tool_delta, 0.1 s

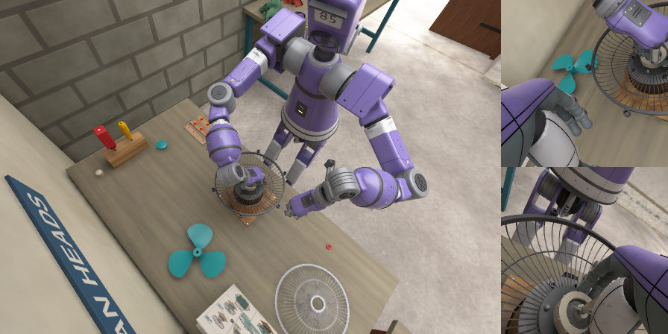R 69 882 438, 1 100 0, 84 0 55, 50, tips 15 14 125, 24 79 126, 6 78 126, -10 40 66. L 233 755 283, 25 97 6, 95 -26 20, 46, tips 15 -16 124, 24 -77 126, 6 -77 126, -10 -40 66. Base. Camera 1040, 7 86 50, 100 -8 0

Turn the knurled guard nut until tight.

R501500501501501499485t501506499i500497500m500497500r500500500 L500500500500500500501t500500500i500500500m500500500r500500499 B500500500
